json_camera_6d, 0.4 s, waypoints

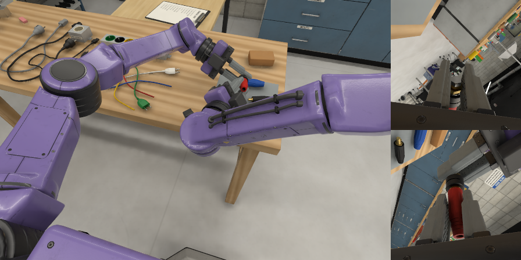R 117 -114 566, 50 -59 63, -51 -79 -34, 21. L 142 -146 623, 82 57 8, 54 -71 -46, 18. Camera 575, 0 -58 -81
{"right": {"position": [0.117, -0.114, 0.566], "rotation": [-0.704, 0.153, 0.694, -0.508, -0.791, -0.341], "gripper": 0.021}, "left": {"position": [0.142, -0.146, 0.623], "rotation": [0.201, -0.421, 0.884, 0.538, -0.707, -0.459], "gripper": 0.018}}

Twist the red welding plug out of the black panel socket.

{"right": {"position": [0.122, -0.112, 0.567], "rotation": [-0.255, 0.509, 0.822, -0.929, -0.365, -0.063], "gripper": 0.000}, "left": {"position": [0.142, -0.145, 0.623], "rotation": [0.200, -0.420, 0.885, 0.549, -0.700, -0.456], "gripper": 0.000}}
